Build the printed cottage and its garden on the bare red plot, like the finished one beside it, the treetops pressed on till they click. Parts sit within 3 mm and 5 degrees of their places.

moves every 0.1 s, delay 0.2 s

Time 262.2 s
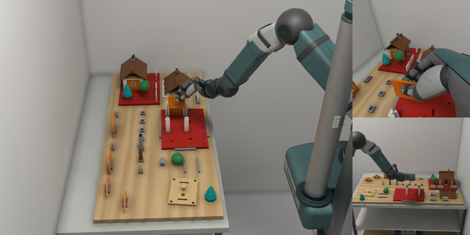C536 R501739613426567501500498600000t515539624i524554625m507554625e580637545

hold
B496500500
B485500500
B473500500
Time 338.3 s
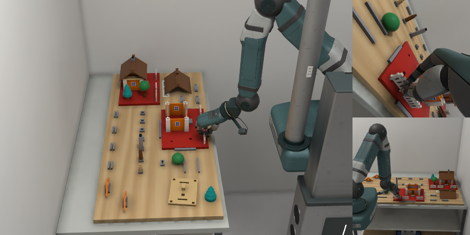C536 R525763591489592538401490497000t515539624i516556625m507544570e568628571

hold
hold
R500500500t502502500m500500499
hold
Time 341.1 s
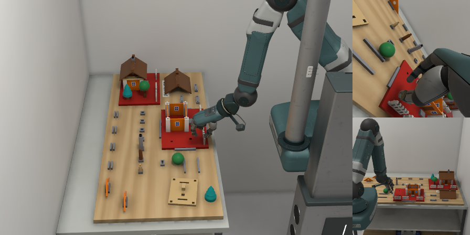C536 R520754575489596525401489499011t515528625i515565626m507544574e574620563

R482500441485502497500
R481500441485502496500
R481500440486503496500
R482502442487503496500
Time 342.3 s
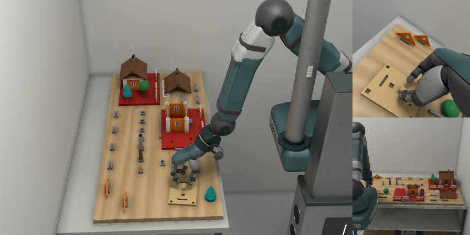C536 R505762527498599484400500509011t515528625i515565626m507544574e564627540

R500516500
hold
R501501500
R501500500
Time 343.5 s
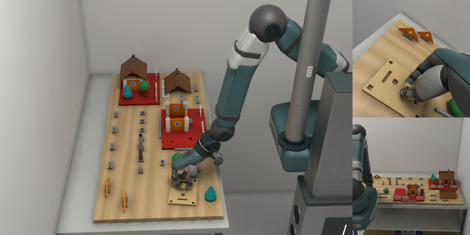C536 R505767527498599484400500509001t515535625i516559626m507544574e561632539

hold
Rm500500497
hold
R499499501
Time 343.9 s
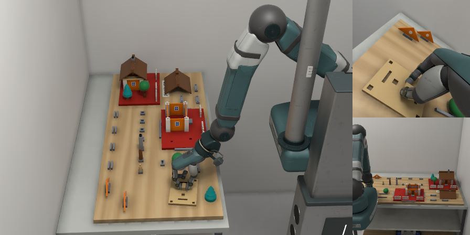C536 R505767527498599484400500509001t515535624i516558625m507544571e560632539

R496497505500501500500
R492495510500502500500
R494496508
R497498504
hold
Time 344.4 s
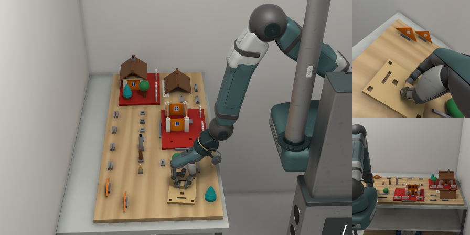C536 R504767529498599485401500510001t515535624i516558625m507544570e561631540

hold
R501501501499501501500
R501502500499501502500
R500502499503495501500
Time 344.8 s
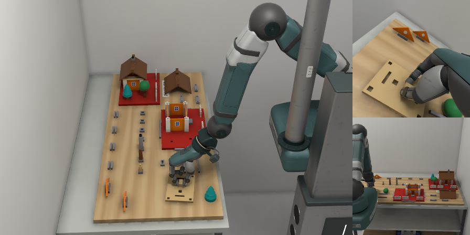C536 R503766530498599485401500511001t515535624i516558625m507544570e561631541

R500501498508489500500
R500500498511485500500
R500499498512484500500
R500499498512484501500
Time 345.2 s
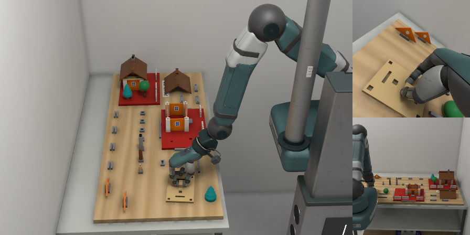C536 R503767530498599489400498504001t515535624i516558625m507544570e560632541

R500499497511484501500
R501500497511484502500
R501500497511484503500
R502500498511484503500
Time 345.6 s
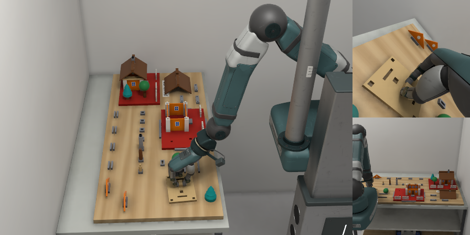C536 R503767530497600505402498481001t515535624i516558625m507544570e561631539

R502500498511484504500
R502500498511485505500
R502500498511485505500
R502500498511485506500
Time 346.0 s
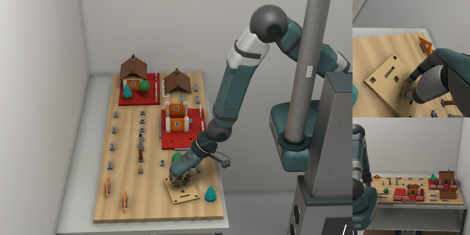C536 R503767529490598520409499460001t515535624i516559625m507544570e561631538

R502501498510486506500
R502501499508489505500
R501500499505493503500
R500500500502497502500
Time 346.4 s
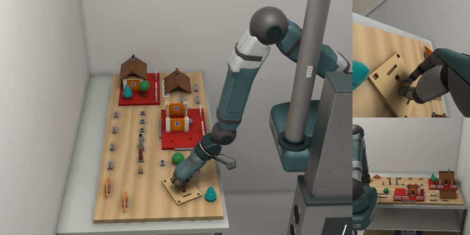C536 R503767529477592531419500441001t515535624i516559625m507544570e560632537

R500500500
hold
hold
R500473500
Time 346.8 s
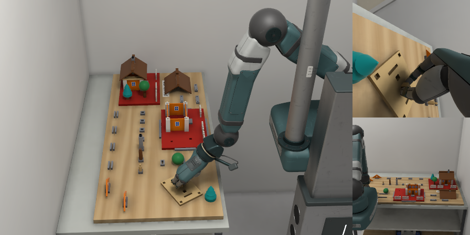C536 R503767529472590534423500436001t515535624i516558625m507544570e560633536

R500448501499502499500
R500442506494509495500
R499455512489517490500
R495474515487523487500
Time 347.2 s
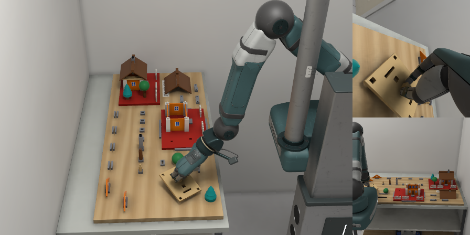C536 R503757529473590533422500437001t515535624i516558625m507544570e567625537

R495488517486526486500
R496496518486527486500
R496499518487528487500
R497500518488528487500
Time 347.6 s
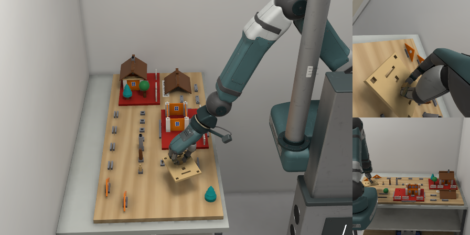C536 R503745534496598521408505461001t515535624i516558625m507544570e576617542

R497500519488528488500
R497500519489529488500
R498500518490529488500
R498500518491530488500
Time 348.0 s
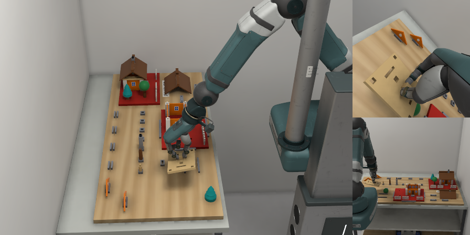C536 R503745540519598500402519498001t515535624i516558625m507544570e575618546

R499500518492530489500
R499501519492530489500
R500501518493530489500
R499501518494530488500
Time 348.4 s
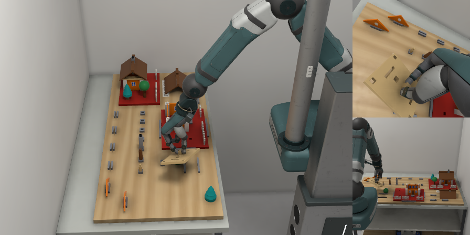C536 R502745546530592476413537534001t515535624i516558625m507544570e572620549

R500500518495530488500
R500501518496531488500
R500500517497531489500
R501500516498531488500
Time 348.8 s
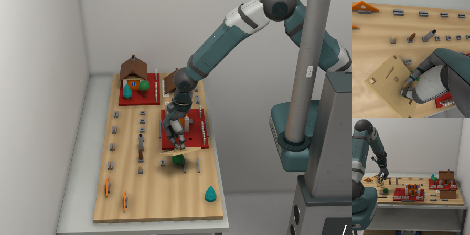C536 R502745552530584455442553561001t515535624i516558625m507544570e568623553

R501500516499531488500
R501501516500531487500
R500500516501530487500
R501500515502530487500
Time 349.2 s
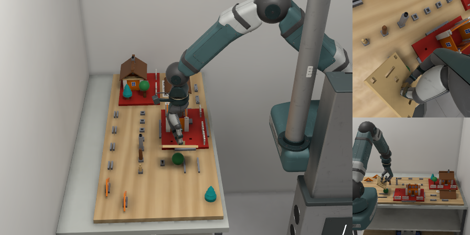C536 R502745558520578441482562577001t515535624i516559625m507544570e565627557

R501500515503530487500
R501500514504530486500
R500499514505529486500
R500499514506529485500
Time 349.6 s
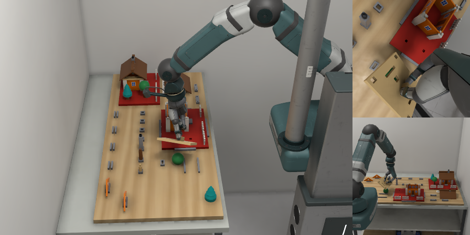C536 R502745565508577437527559576001t515535624i516558625m507544570e562631561

R500499514508529485500
R500499514509528484500
R499499514510527484500
R499499514511527484500t501503499
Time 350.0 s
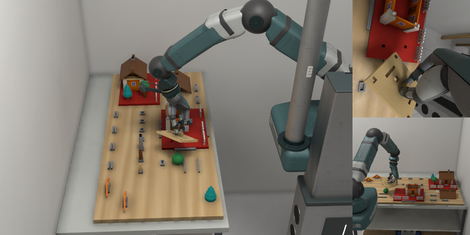C536 R502745571499582443567543560001t515535624i516558625m507544570e557638564

R499500514512526483500
R499500514513525483500
R499500513513523484500
R499499508509514489500
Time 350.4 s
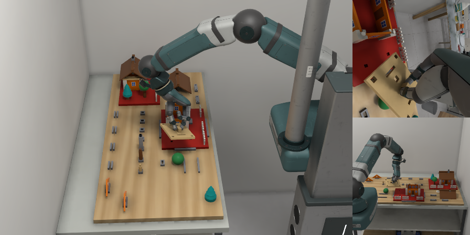C536 R501745577498589454590521537001t515535624i516558625m507544570e552648567

hold
hold
R501500500500500500500
hold
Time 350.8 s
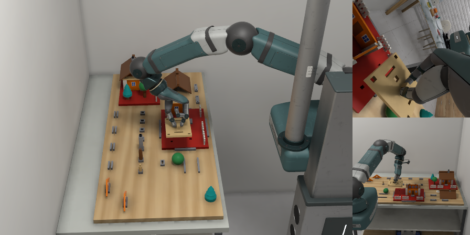C536 R501745581505594467599499514001t516535624i516558625m507544570e549658569

R500499497501500500500
R501497482505501500500
R502495468509502500500
R502496473507502500500
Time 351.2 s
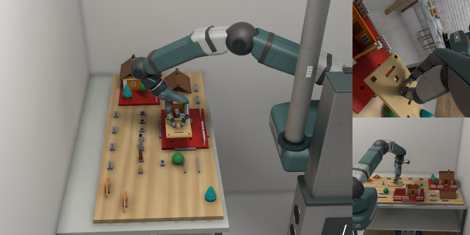C536 R501745581505594467599499513001t516535624i516558625m507544570e549657569

R501498489
hold
hold
hold
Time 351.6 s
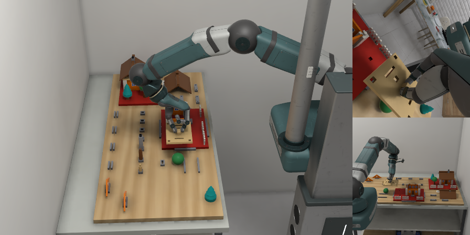C536 R502744572505597476599498511001t516535624i516558625m507544570e549653562

hold
R500499500500500500500 B504500500
B514500500
B530500500
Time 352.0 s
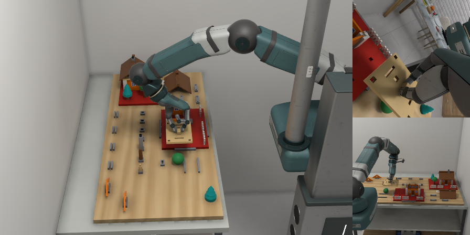C536 R502744573505597475599498511001t516535624i516558625m507544570e549653563

B544500501
B555500501
B561500501
B562500501
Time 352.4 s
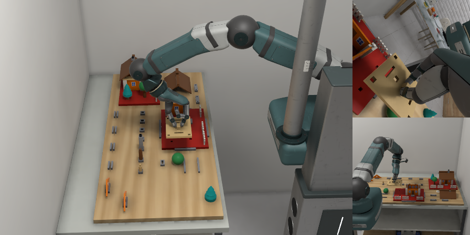C536 R501744582505597476599498511001t516535624i516558625m507544570e549653573

B557500501
B547500501
B534500501
B519500501
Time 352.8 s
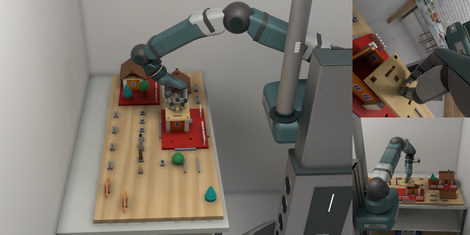C536 R500744607505597475599498511001t516535624i516558625m507544570e548653597

hold
hold
hold
hold
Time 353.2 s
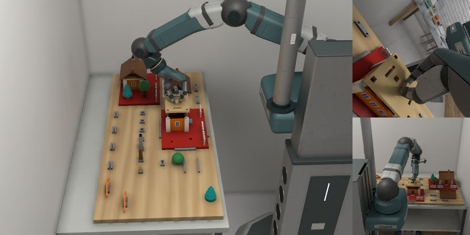C536 R500744617505597475599498512001t516535624i516558625m507544570e547653607

hold
hold
R500501500
R500508500
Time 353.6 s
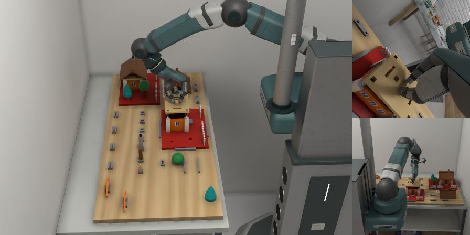C536 R500744616505597475599498512001t516535624i516558625m507544570e547653606

R500515500
R500512499
hold
R500500500
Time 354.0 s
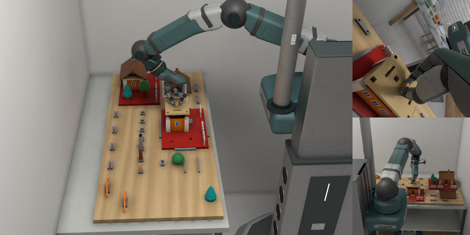C536 R500747616505597475599498512001t516535624i516558625m507544570e547655607

hold
hold
R501501500
R501501500501501500500
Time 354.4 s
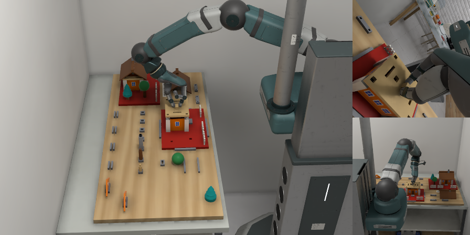C536 R500748616505597476599498512001t516535624i516558625m507544570e546655607

R501502500
R500502500
R500503500
R500503500
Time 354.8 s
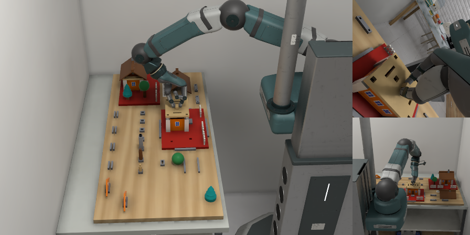C536 R500749616505597476599498511001t516535624i516558625m507544570e546655607

hold
hold
hold
hold
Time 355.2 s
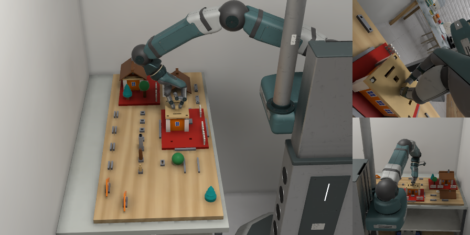C536 R500750616505597476599498511001t516535624i516558625m507544570e546656607

hold
R501499499
hold
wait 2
R500502500
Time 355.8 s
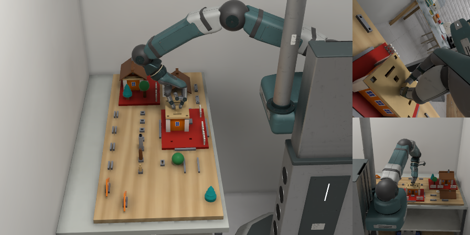C536 R500750616505597476599498511001t516535624i516558625m507544570e546656606

R500504500
hold
hold
hold
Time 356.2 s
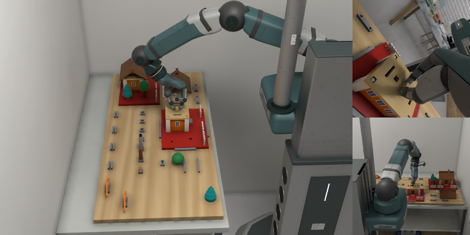C536 R500751616505597476599498511001t515535624i516558625m507544570e546657606

Rt500502500i500498500
R500499500t500501500i500501500
Rt500498500i500502500
R500499500t500496500i499504500
R501498500t500494500i499506500m500500501
R501496500m500500502
R500487500
R499478498499498501500i500501500m499500502
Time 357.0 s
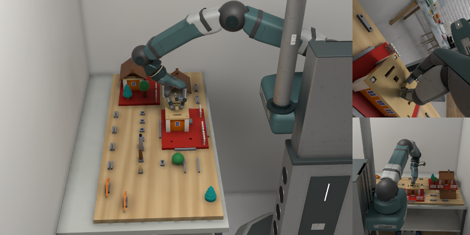C536 R500750616505597476599498511007t515531624i515562626m507544570e546656606

R493477489495490506500m499500502
R487483479491482512500
R482491472489476515500m500500502
R480497470488473516500
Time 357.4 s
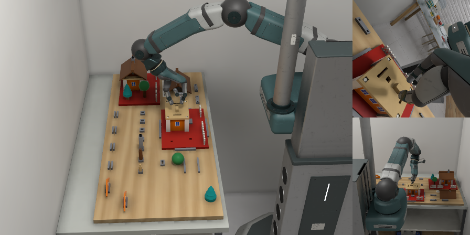C536 R499744614503596474599501516011t515528624i515565626m506544573e548651605

R480500470488471516500
R480501471489471516500
R479500471490471516500
R479500470491470516500
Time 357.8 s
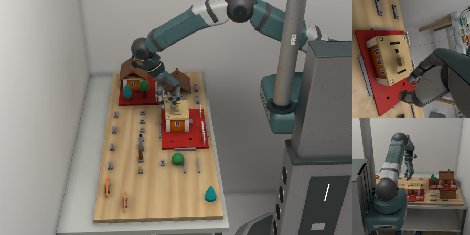C536 R491741601496591458584526548011t515528624i515565626m506544574e550645599

R479500470492470516500
R479501470493470515500
R478500470494470515500
R478500470495469515500
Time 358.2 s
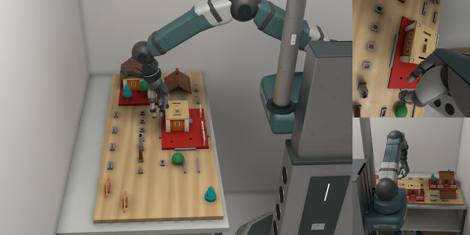C536 R482741588497583445549549572011t515528624i515565626m506544574e552642593

R478500469497469516500
R478500469498469516500
R478499469499469515500
R478499468500469515500
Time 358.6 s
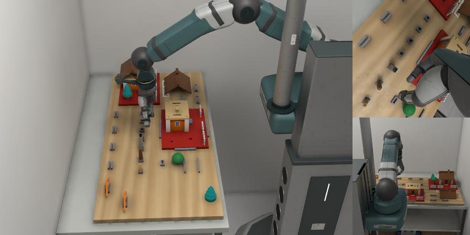C536 R473742576506580440504560580011t515528624i515565626m506544574e552641588

R478499467501470516500
R479500466502470516500
R479500466503470516500
R479499466504470516500
